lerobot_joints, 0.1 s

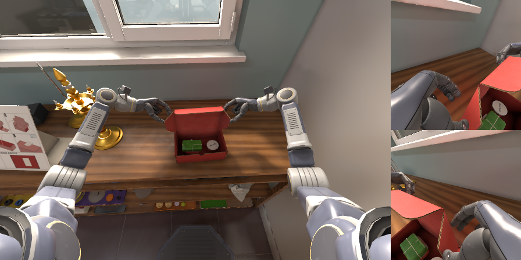R joints 32 51 -31 59 81 -85 -7, 583 -149 164, -33 69 -64, 90 43 0, 42, tips 15 18 124, 23 75 125, 6 75 125, -10 40 66, -21 39 60. L joints 40 56 -52 63 95 -75 -3, 579 137 167, -32 -70 -64, -91 41 1, 41, tips 15 -19 125, 23 -75 125, 6 -75 126, -10 -40 66, -21 -39 59. Torso joints 595. Base. Head 0 50. Camera 111 0 632, 64 0 -77, 0 -100 0
{"right_j1.pos": 31.8, "right_j2.pos": 51.3, "right_j3.pos": -31.3, "right_j4.pos": 58.9, "right_j5.pos": 81.3, "right_j6.pos": -85.3, "right_j7.pos": -7.1, "right_grip.pos": 44, "right_thumb_x.pos": 14.7, "right_thumb_y.pos": 18.3, "right_thumb_z.pos": 124.2, "right_index_x.pos": 23.5, "right_index_y.pos": 75.1, "right_index_z.pos": 125.1, "right_middle_x.pos": 6.4, "right_middle_y.pos": 75.3, "right_middle_z.pos": 125.3, "right_ring_x.pos": -9.8, "right_ring_y.pos": 39.9, "right_ring_z.pos": 66.5, "right_little_x.pos": -21.1, "right_little_y.pos": 39.3, "right_little_z.pos": 59.8, "left_j1.pos": 40.2, "left_j2.pos": 55.8, "left_j3.pos": -52.1, "left_j4.pos": 62.9, "left_j5.pos": 94.8, "left_j6.pos": -74.7, "left_j7.pos": -2.7, "left_grip.pos": 43, "left_thumb_x.pos": 15.0, "left_thumb_y.pos": -18.7, "left_thumb_z.pos": 124.5, "left_index_x.pos": 23.3, "left_index_y.pos": -74.8, "left_index_z.pos": 125.5, "left_middle_x.pos": 5.9, "left_middle_y.pos": -75.0, "left_middle_z.pos": 125.7, "left_ring_x.pos": -10.0, "left_ring_y.pos": -40.3, "left_ring_z.pos": 66.0, "left_little_x.pos": -21.5, "left_little_y.pos": -39.3, "left_little_z.pos": 59.2, "t1.pos": 595.4, "forward.pos": 0.0, "left.pos": 0.0, "turn_left.pos": 0.0, "pan.pos": 0.0, "tilt.pos": 50.0}

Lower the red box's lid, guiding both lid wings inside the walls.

{"right_j1.pos": 31.6, "right_j2.pos": 51.6, "right_j3.pos": -31.4, "right_j4.pos": 58.4, "right_j5.pos": 81.4, "right_j6.pos": -85.5, "right_j7.pos": -7.1, "right_grip.pos": 44, "right_thumb_x.pos": 15.4, "right_thumb_y.pos": 18.8, "right_thumb_z.pos": 124.3, "right_index_x.pos": 23.5, "right_index_y.pos": 75.5, "right_index_z.pos": 125.0, "right_middle_x.pos": 6.3, "right_middle_y.pos": 75.4, "right_middle_z.pos": 125.3, "right_ring_x.pos": -9.8, "right_ring_y.pos": 39.9, "right_ring_z.pos": 66.4, "right_little_x.pos": -21.7, "right_little_y.pos": 39.1, "right_little_z.pos": 59.1, "left_j1.pos": 40.2, "left_j2.pos": 55.7, "left_j3.pos": -52.1, "left_j4.pos": 63.0, "left_j5.pos": 94.8, "left_j6.pos": -74.7, "left_j7.pos": -2.7, "left_grip.pos": 43, "left_thumb_x.pos": 15.2, "left_thumb_y.pos": -18.9, "left_thumb_z.pos": 124.5, "left_index_x.pos": 23.3, "left_index_y.pos": -74.8, "left_index_z.pos": 125.5, "left_middle_x.pos": 5.9, "left_middle_y.pos": -75.0, "left_middle_z.pos": 125.6, "left_ring_x.pos": -10.1, "left_ring_y.pos": -40.4, "left_ring_z.pos": 66.2, "left_little_x.pos": -21.3, "left_little_y.pos": -39.4, "left_little_z.pos": 59.3, "t1.pos": 595.5, "forward.pos": 0.0, "left.pos": 0.0, "turn_left.pos": 0.0, "pan.pos": 0.0, "tilt.pos": 50.0}
